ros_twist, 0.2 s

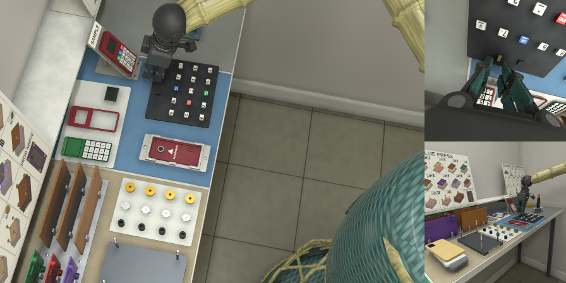R 816 17 842, 17 12 -98, -60 80 0, 22. Base. Camera 158 548 2245, 26 -32 -91, -70 -71 5

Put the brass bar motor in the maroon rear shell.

twist: {linear: {x: -0.005, y: -0.001, z: -0.026}, angular: {x: 0.00, y: 0.00, z: 0.00}}
gripper: {position: 0.022}
cmd_vel: {linear: {x: 0.000, y: 0.000}, angular: {z: 0.00}}
